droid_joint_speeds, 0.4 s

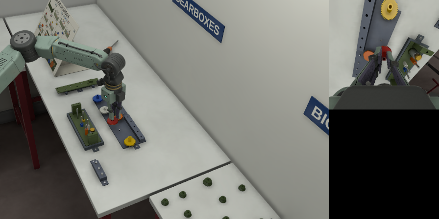R joints -19 106 87 93 -106 -92 17, 691 -262 890, 0 0 -100, -100 3 0, 11. Torso joints 592. Base. Camera -121 -1043 1921, 63 41 -66, 61 -78 9

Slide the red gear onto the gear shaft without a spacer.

[-0.61, 0.14, -0.30, 0.51, -0.23, -0.09, -0.19, 0.92, -0.001, 0.000, 0.000, 0.000]
